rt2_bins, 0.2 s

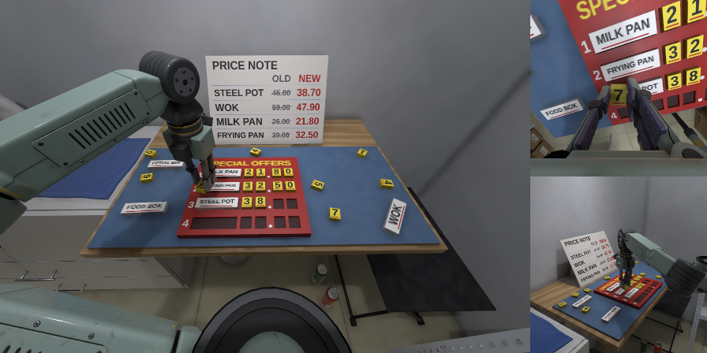R 567 189 96, 1 1 -100, -20 -98 -1, 25. Base. Head 4 46. Camera 236 6 460, 69 5 -72, 8 -100 0

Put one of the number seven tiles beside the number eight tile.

0 127 88 128 127 128 144 254 128 128 128 128 128
